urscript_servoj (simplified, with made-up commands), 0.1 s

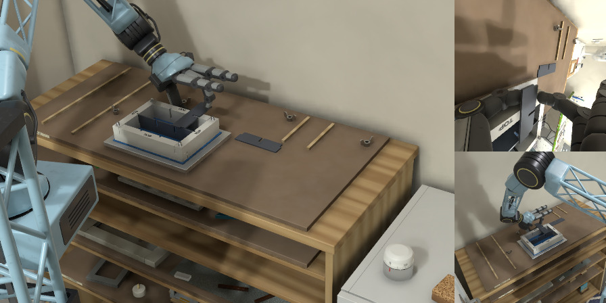R joints -17 59 -21 90 -30 58 134, 721 -155 66, -25 -70 -67, -22 -63 74, 24, tips 0 -25 158, 30 125 157, 0 22 160, -30 125 157. Torso joints 631. Camera -851 -687 1010, 80 25 -54, 25 -97 -6
servoj([-0.3046, 1.0267, -0.3699, 1.5660, -0.5298, 1.0174, 2.3444])
rq_move(215)
set_thumb([0.000, -0.025, 0.158])
set_index([0.030, 0.125, 0.157])
set_middle([0.000, 0.022, 0.160])
set_ring([-0.030, 0.125, 0.157])
set_torso([0.631])

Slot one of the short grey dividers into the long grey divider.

servoj([-0.3027, 1.0247, -0.3693, 1.5706, -0.5330, 1.0132, 2.3459])
rq_move(216)
set_index([0.030, 0.125, 0.158])
